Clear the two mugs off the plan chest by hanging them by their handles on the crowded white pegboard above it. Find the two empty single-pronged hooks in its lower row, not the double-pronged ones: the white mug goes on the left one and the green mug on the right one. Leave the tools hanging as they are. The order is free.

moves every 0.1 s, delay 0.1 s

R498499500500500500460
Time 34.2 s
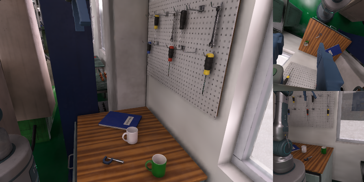C521 R443503421500600500454500589090e365486399

R501504500500501500460
R506511501500502499460
R512519503500504498460
R517525504499505498475
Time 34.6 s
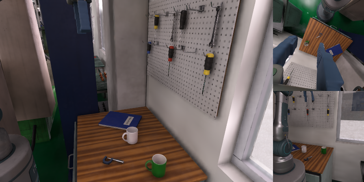C521 R444505422501600500455500589061e365486399

R521532504499507497500
R525538505499508496500
R527541505499510495500
R528542506499511495500
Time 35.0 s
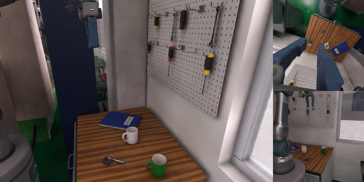C521 R455521424505600498465504594036e366487400

R529543506499512495500
R529544506499513494500
R529544506499513494500
R529543505499513494500
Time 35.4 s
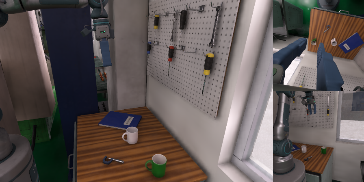C521 R467538426510599495481507598036e371488401

R530543505499514493500
R530543505499515493500
R529543506499515493500
R529543506499515493500
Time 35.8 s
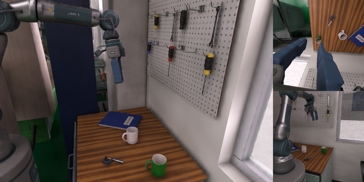C521 R482559428517598490505510599036e380491405

R529543506499515493500
R529543505499515493500
R529544505498515493500
R529543505498515493500
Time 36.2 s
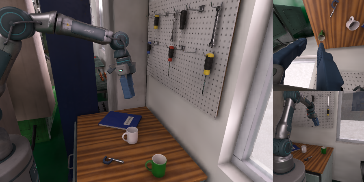C521 R495578431523596483528510596036e391497410

R530543505499515493500
R530543505499515493500
R529544505499514494500
R529543506499514494500
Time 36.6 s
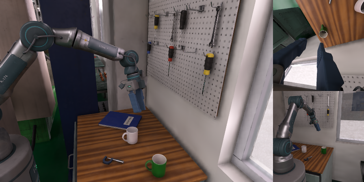C521 R508597433526593476549509587036e404508416

R528543505498514493500
R528544504498513493500
R527545504499512494500
R527545503499512494500
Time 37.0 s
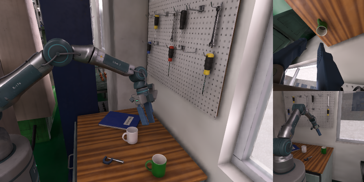C521 R521616435528591468566507575036e417523422

R526545502499512494500
R524545501499511495500
R521543500499509495500
R517539499499508496500
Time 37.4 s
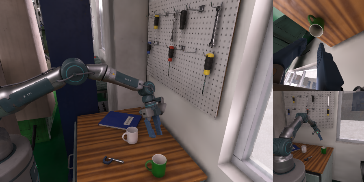C521 R532636436527588462578503563036e429544427

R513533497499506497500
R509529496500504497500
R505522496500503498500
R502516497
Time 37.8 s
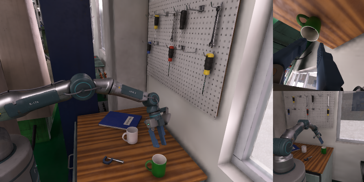C521 R538651435527587459583501556036e435562429

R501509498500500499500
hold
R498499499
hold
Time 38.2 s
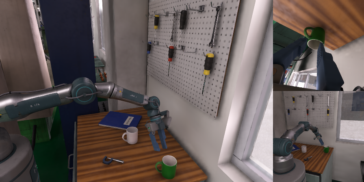C521 R539655434528587459583500556036e436567429

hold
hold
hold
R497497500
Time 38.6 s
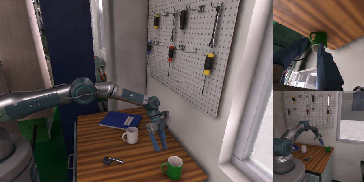C521 R539655434528587459583500556036e436567429

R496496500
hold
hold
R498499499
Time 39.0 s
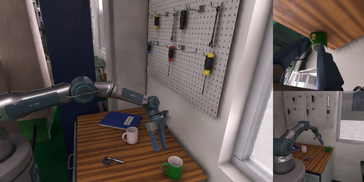C521 R538654434528587459583500556036e436566429

hold
R500498499500497500500
R501498500500494500500
R503499500501492501500
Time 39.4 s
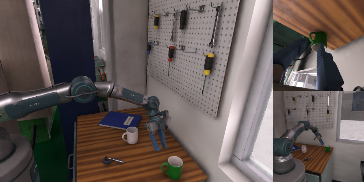C521 R539654434529587459581500558036e436566429

R504500500501489501500
R505500499501487501500
R506499500501485501500
R507499500501484501500
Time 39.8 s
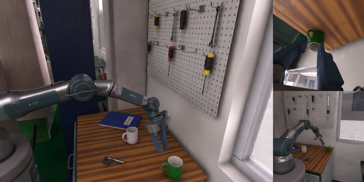C521 R541655434533588464572501569036e436563427

R506500500501484501500
R507500500501485501500
R507500500501485501500
R507500500501485501500
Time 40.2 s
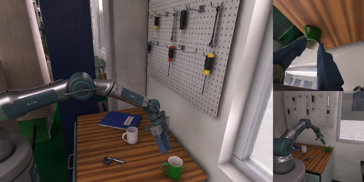C521 R544655434538589474555501584036e436560424

R506500500501485501500
R506501500501485501500
R506502500502485501500
R506504500502485501500
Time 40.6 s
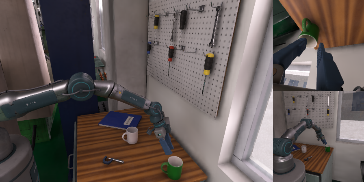C521 R548656434541590484535501594036e437559420

R507505499501485501500
R507513500501488500500
R507522499501492500500
R505527497
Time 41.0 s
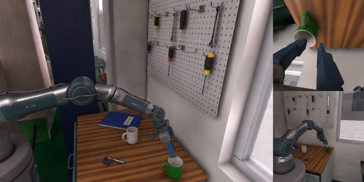C521 R552661434542590495513500599036e439563417

R505525497500499500500
R503520497
R501515496
R499507497
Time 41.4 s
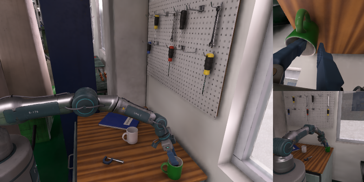C521 R555671432542591496511500599036e441575416

hold
hold
hold
R498499500
R498499500500500500464
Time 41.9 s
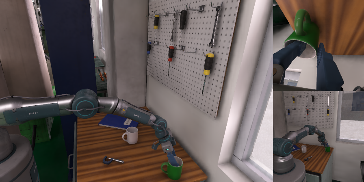C521 R555673432542591496511499599036e442577415

hold
hold
hold
hold
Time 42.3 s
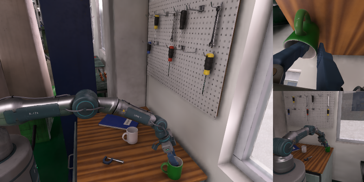C521 R555674432542591496511499599027e442578415

hold
R497497501
R495492501500498500500
R492488501500495499500
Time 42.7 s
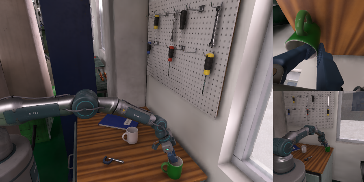C521 R555673432542591495511500599006e442578415

R488488500500491499500
R483490500500488500500
R481493501500485501500
R480494501499484501500
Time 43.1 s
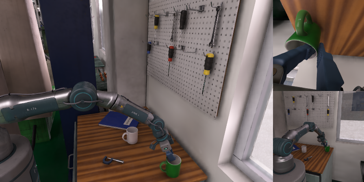C521 R552671432543590500501499600006e440566414

R479496500499484500500
R480496500500485500500
R481497500500485500500
R483498500499486500500
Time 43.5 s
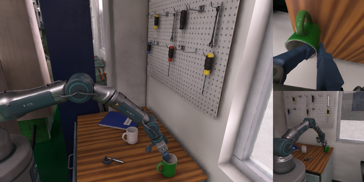C521 R543670432542590511476499597006e439557411

R483498499499486500500
R483497499500486500500
R482498499500486500500
R482500498499486500500
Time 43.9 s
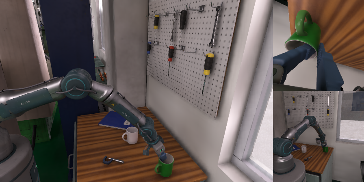C521 R536669432539590519456499590006e437552408

R484500498499487500500
R485500498500488500500
R487501499500490500500
R489502499499492500500
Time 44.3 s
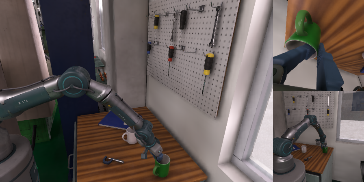C521 R531670432535590525442499581006e437549405

R493505499499495500500
R495506499
hold
R498499500
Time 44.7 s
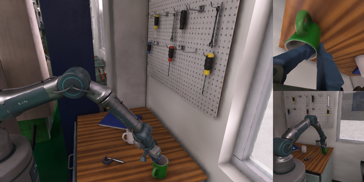C521 R527673431532590529434499575006e437550404

hold
hold
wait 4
R499499501500499500530
hold
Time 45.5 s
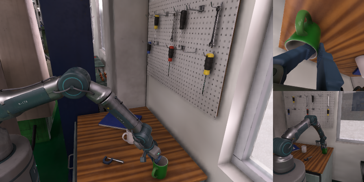C521 R527673431532590528434500575006e437550405

R498499500500500500500
hold
hold
hold
R499499501500501500500
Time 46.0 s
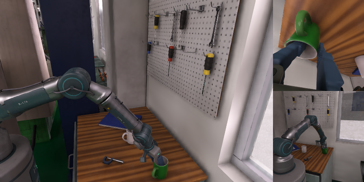C521 R527674431532591529434499575036e437550404

R499499502500504500500
R499498504500507499500
R500498505500509499500
R500498504500511500500
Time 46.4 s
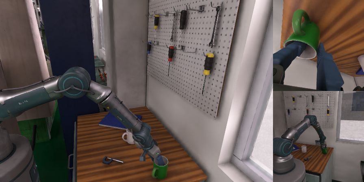C521 R528674432534590526439500579036e437550406

R501499503500511500500
R502499502499510500500
R502499502499509500500
R502498502500509500500
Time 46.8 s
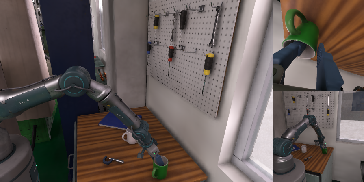C521 R529674433537591521451500587036e437549408

R501498502500509500500
R501498501500508500500
R502498501500508499500
R502499501500508499500
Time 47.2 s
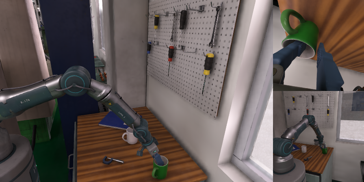C521 R530674434539591516462500593036e436550411

R501499501500508500500
R501498501500508500500
R502498501500508500500
R502498500499508500500
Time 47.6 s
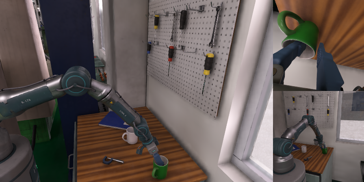C521 R532674434541591511475500597036e436550413

R502498500499508500500
R501498500500508500500
R501499500500509500500
R502499500500510500500
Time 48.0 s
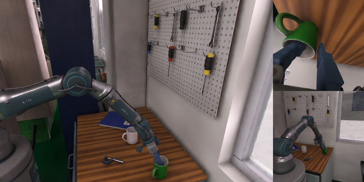C521 R533674434542591505487500599036e436552414

R503498500500510500500
R503498500500510499500
R503498499500511499500
R502499498500512500500
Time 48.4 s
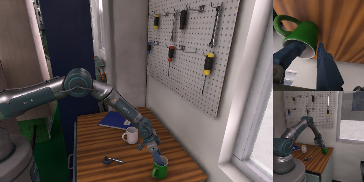C521 R535674434542591500500500600036e436553416

R503498498500512500500
R503498498500511500500
R502499498500510500500
R501499498500509500500
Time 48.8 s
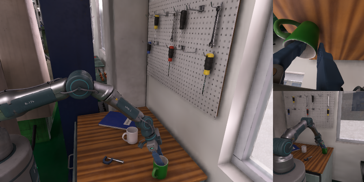C521 R537674433541591492519500598036e437556418

R500498498500507500500
R499498497499505500500
hold
hold
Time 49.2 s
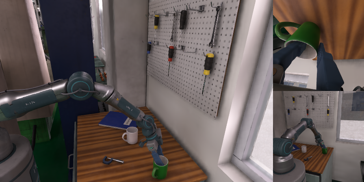C521 R537674432540591488529500596036e437558419

R499498500500500499464
hold
hold
hold
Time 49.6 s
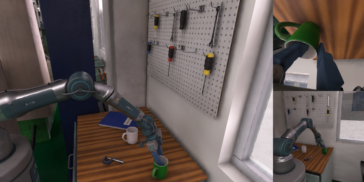C521 R537674432541591488529500596018e437558419

hold
hold
hold
R498492500
R498482500
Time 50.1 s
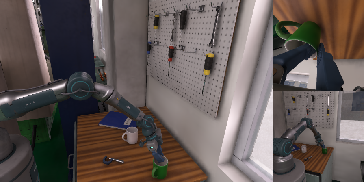C521 R537674431541590487529501596006e437558419

R499469500499498500500
R498461501497496501500
R497454502494492500500
R497450503490488500500
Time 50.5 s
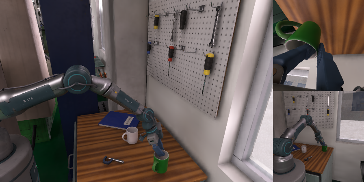C521 R537663432541591488526501597006e435551419

R496450504488485500500
R496453506488484501500
R495456507488484501500
R496458507488484500500
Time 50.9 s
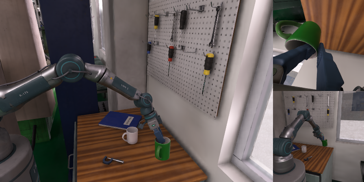C521 R536641434544588482503518598006e429539420

R495460506488484500500
R495461507488485500500
R495462507488485500500
R495463507488484500500
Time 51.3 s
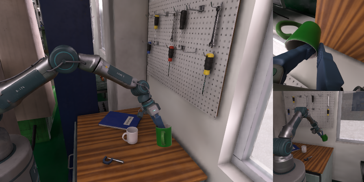C521 R535625436548585478480535592006e423530422

R495464507489484500500
R495464508489484500500
R495465508488485500500
R495466508488485500500
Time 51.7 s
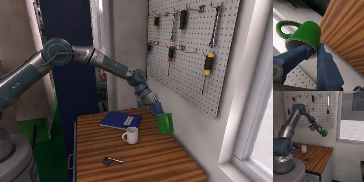C521 R533611440553581476460549577006e417522422

R495466508488484500500
R494465508488484500500
R494465508488484500500
R494466509488485500500
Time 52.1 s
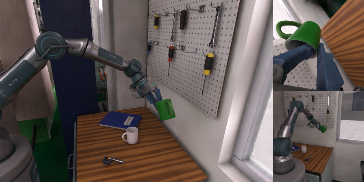C521 R531597443558577476443560556006e411516423

R495466509488485500500
R495465509488484500500
R495464509488484499500
R494464509489484499500
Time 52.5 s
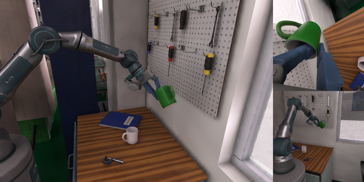C521 R530583447563574477433567530006e406511423

R495463510489484500500
R496462511489485500500
R497461512488485499500
R497460512488484499500
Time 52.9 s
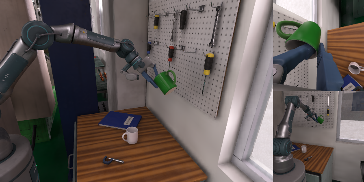C521 R528568452568571480428570502006e400507422

R499458512489484499500
R502457513489485499500
R506458514490486499500
R510462514491488499500
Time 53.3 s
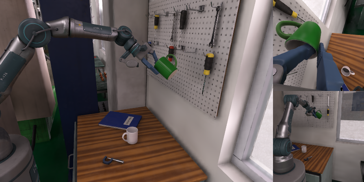C521 R529551457572568485431568474006e398505422

R513470512493491499500
R515479509495494499500
R513487506498497499500
R510493503
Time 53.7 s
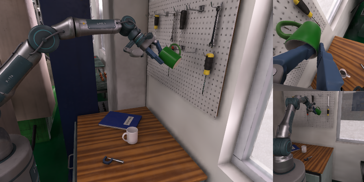C521 R535540462573567487434564460006e403511426

R504495501
R500497500
hold
hold
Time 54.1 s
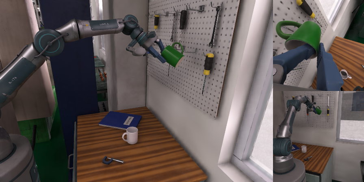C521 R537539463573567488435564460006e407514427

R498498499500499499500
hold
R500498499
R506499500499499499500
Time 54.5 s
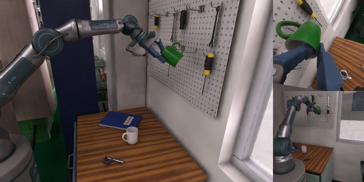C521 R537539463574566488435565459006e406514427

R512502501498497499500
R517505502498497499500
R517507503499498499500
R516509504
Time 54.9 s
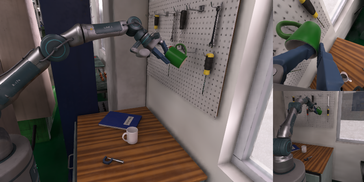C521 R542541463574566489437564456006e411519428

R514509504
R511508504502500497500
R509507504503499496500
R505504502504499496500
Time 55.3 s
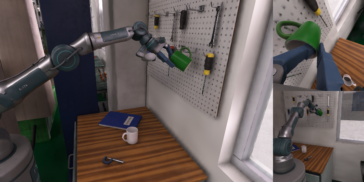C521 R550546466575565491438565456006e419530431

R503504502505500496500
R503503503505500495500
R503502503504499495500
R503502503504499496500
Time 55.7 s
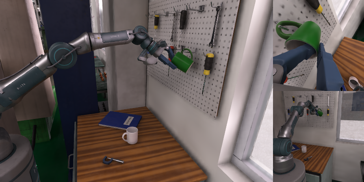C521 R553548467579561495442571460006e418527430

R502502502504500496500
R502502503504500496500
R502501503505500496500
R502501503505499496500
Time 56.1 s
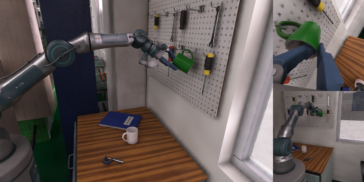C521 R555550469582557499446576464006e416525429

R502501502504499496500
R502501502504500496500
R502501503504500496500
R502501503503500496500
